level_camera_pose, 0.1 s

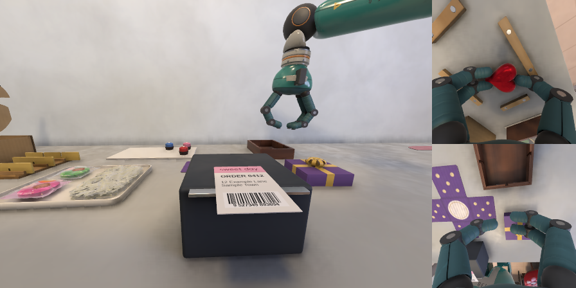R 178 41 374, -5 100 0, 100 5 -2, 18, tips 0 -18 130, 12 17 130, -12 17 130. L -534 135 145, 1 100 0, -57 1 -82, 34, tips 0 26 130, 12 -26 131, -12 -25 131. Base. Camera 138, 0 21 98, 100 0 0
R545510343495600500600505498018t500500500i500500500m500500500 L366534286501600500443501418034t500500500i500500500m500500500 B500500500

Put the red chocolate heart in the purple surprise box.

L366533286501600500443501418019t500497499i500503499m500502499
